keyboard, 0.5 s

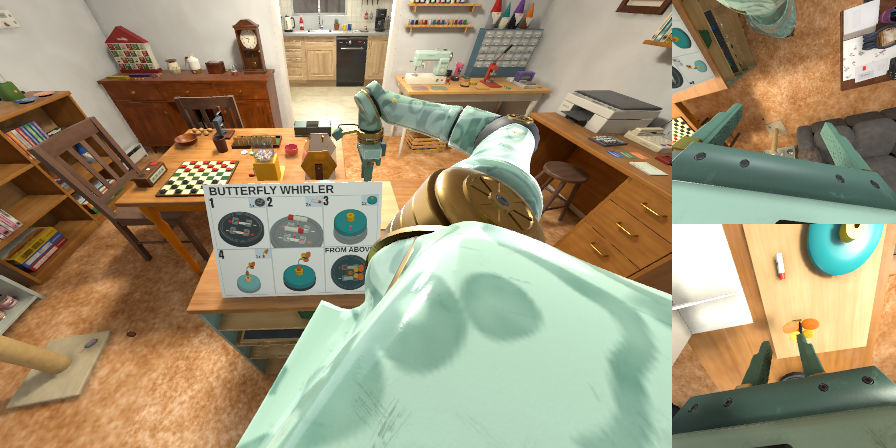R 91 391 573, 2 100 -1, -7 1 100, 35. L -312 6 -168, -12 99 6, -45 0 -89, 110. Base. Head -63 46. Camera 575, 0 72 70, 100 0 0

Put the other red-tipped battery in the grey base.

R> a85 f76 w5 e3
